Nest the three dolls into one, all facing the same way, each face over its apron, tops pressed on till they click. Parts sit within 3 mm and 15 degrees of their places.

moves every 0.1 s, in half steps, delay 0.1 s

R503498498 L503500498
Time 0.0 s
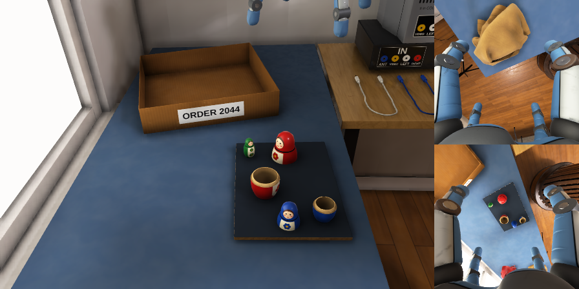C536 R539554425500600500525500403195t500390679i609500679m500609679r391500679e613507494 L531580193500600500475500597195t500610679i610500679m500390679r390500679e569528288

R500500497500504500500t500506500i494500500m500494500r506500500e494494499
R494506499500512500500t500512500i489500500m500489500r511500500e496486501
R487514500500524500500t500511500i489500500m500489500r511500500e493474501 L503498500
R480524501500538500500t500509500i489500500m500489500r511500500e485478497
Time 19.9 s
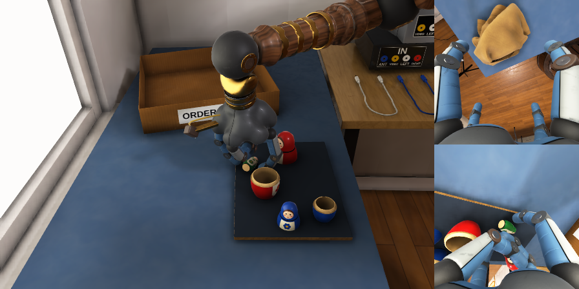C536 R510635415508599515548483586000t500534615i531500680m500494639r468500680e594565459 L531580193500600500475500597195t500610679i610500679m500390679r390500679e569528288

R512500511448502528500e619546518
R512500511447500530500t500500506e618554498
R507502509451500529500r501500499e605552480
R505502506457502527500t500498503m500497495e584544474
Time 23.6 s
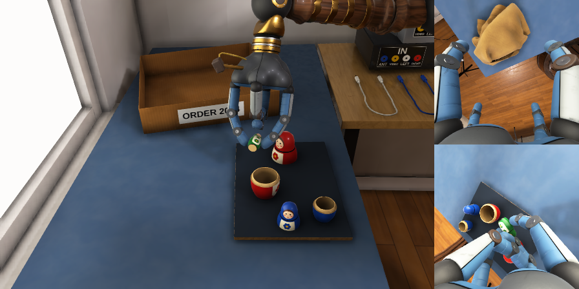C536 R514619414488589456521546587000t500536615i522501682m500494640r479500681e626573466 L532580193500600500475500597195t500610679i610500679m500390679r390500679e569528288

R524494478537432498500e419432526
R527494479537432504500e430440518
R528494478535432508500e440446515
R527496479534432514500e454450513
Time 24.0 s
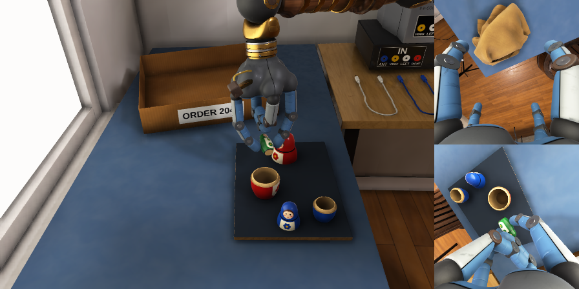C536 R519618411505598482471519594000t500535616i522501682m500495640r479500681e609558473 L531580193500600500475500597195t500610679i610500679m500390679r390500679e569528288

R527496479532434518500e464454513
R529496479529434520500e480458516
R529496479526434523500e492462519
R531496481522434528500e509462524
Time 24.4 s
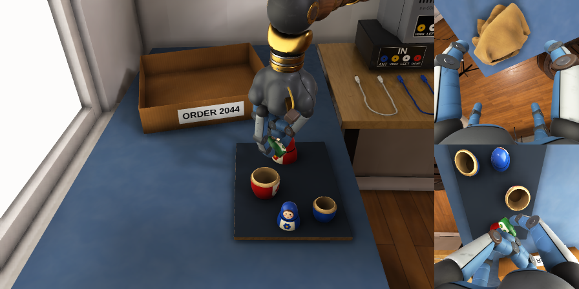C536 R525618407493600506427491568000t500536615i522501682m500495640r479500681e603548477 L532580193500600500475500597195t500610679i610500679m500390679r390500679e569528288

R532496482518432532500e527462530
R532496485513432533500e544462536
R532498485509434534500e560462539
R530498486503434536500e578458543
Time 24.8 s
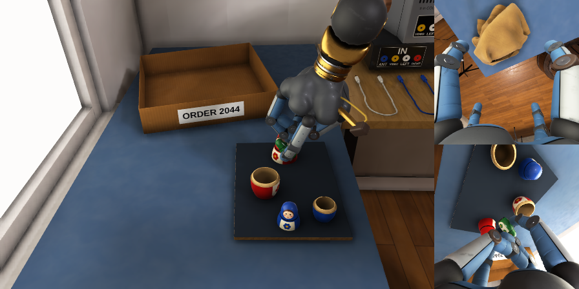C536 R530617404464593508409463520000t500535615i522501682m500495640r479500681e609539484 L532580193500600500475500597195t500610679i610500679m500390679r390500679e569528288

R530498486499432537500e593454543
R528498488493436533500e594450538
R525498490488442530500e594456528
R522500493487444528500e580456520
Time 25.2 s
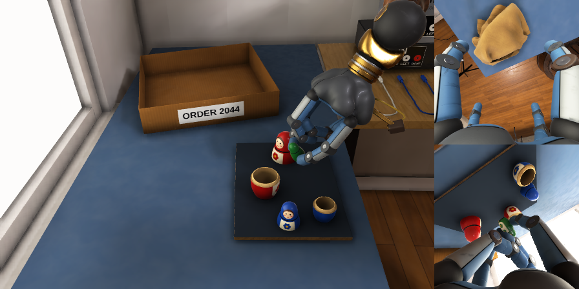C536 R535617400443580483423440477000t500535615i522501682m500495640r479500681e628529493 L532580193500600500475500597195t500610679i610500679m500390679r390500679e569528288

R519500492486446527500e551448518
R518500493483448524500e517442515
R516500495481450521500e490446510
R515500496478450517500
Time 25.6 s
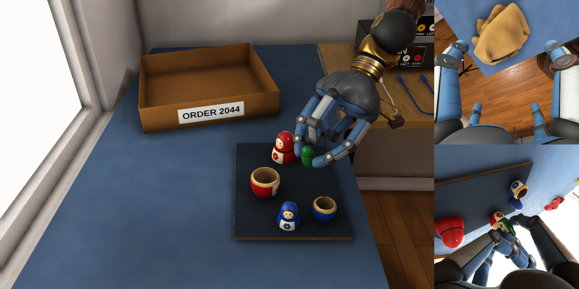C536 R540617396443563447454423456000t500536615i522501682m500494640r479500681e640515498 L532580193500600500475500597195t500610679i610500679m500390679r390500679e569528288

R513502494477452516500
R510526497482464512500
R504554499488478507500
R502560499494488502500
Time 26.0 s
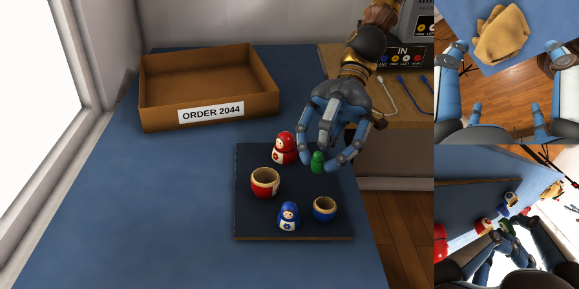C536 R543621395455551427473414457000t500535616i522501682m500495640r479500681e633512498 L531580193500600500475500597195t500610679i610500679m500390679r390500679e569528288

R500552500
R500534500
R502514499501502502500 L503500498
hold
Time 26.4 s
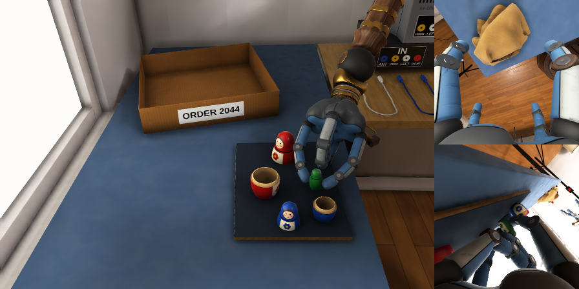C536 R543631395457549424476413457000t500536615i522501682m500495640r479500681e629521496 L531580193500600500475500597195t500610679i610500679m500390679r390500679e569528288

hold
R500498500
hold
hold
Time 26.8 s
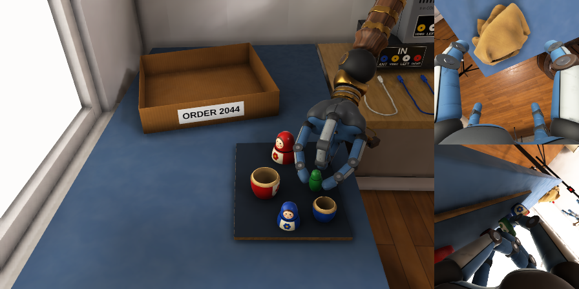C536 R543631395457549425476413457000t500535616i522501682m500495640r479500681e630522496 L532580193500600500475500597195t500610679i610500679m500390679r390500679e569528288

hold
R502500499
R502504499
R503506498
R503508498
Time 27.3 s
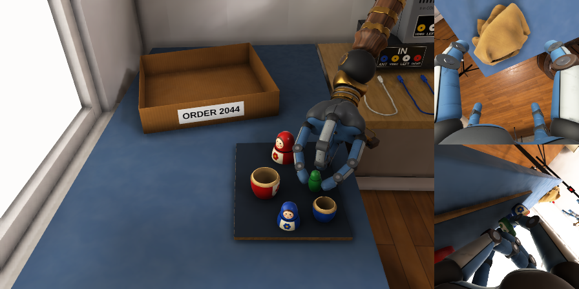C536 R543632395457549425476413457000t500536615i522501682m500495640r479500681e630523495 L532580193500600500475500597195t500610679i610500679m500390679r390500679e569528288

R503508500
R503506500
R502504499
R503504498
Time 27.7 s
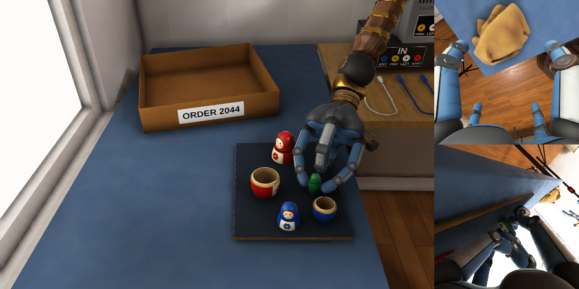C536 R543634395457549425476413457000t500535616i522501682m500495640r479500681e630525495 L531580193500600500475500597195t500610679i610500679m500390679r390500679e569528288

hold
hold
R502498499
hold
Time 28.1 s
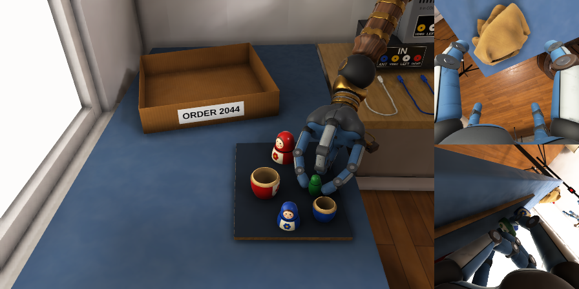C536 R543634395457549425476413457000t500536615i522501682m500495640r479500681e630525495 L531580193500600500475500597195t500610679i610500679m500390679r390500679e569528288

Ri503500500r497500500
Rt500499506
hold
Rt500498503i503500500m500497495r497500500
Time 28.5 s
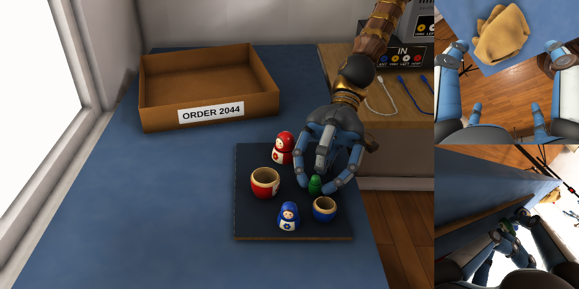C536 R543634395457549425476413457000t500535616i524501682m500495640r477500681e630525495 L531580193500600500475500597195t500610679i610500679m500390679r390500679e569528288

Rt500498502i503500500r497500500
Rr497500500
Rt500499503i503499500m500497495r497500500
Rt500499504i503499500r497500500
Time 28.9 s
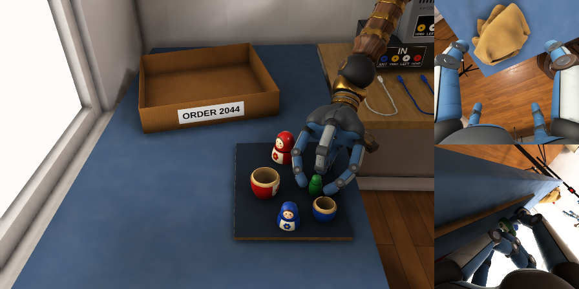C536 R543634395457549425476413457000t500534615i527501682m500494639r474500681e630525495 L531580193500600500475500597195t500610679i610500679m500390679r390500679e569528288

Rt500499505m500497495r497500500
Rt500499506i503500500r497500500
Rt500500506i503500500m500497495r497500500
Ri503500500r497500500
Rt500498503m500497495
